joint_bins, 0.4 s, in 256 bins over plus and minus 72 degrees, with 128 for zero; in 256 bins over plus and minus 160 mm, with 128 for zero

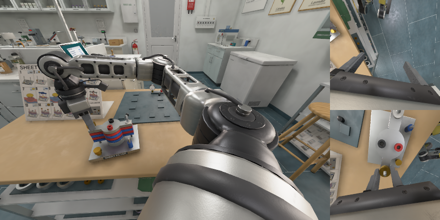R joints 94 46 -84 96 -86 99 163, 466 -212 929, 0 0 -100, -93 37 0, 29. L joints 137 40 -100 82 124 -115 46, 407 223 1171, 0 0 -100, 0 100 0, 110. Torso joints 323. Base. Head -62 36. Camera 81 -77 1212, 38 -71 -59, -88 -47 0

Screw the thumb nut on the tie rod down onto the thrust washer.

128 128 128 128 128 128 129 102 128 128 128 128 128 128 128 255 128 128 128 128 128 128
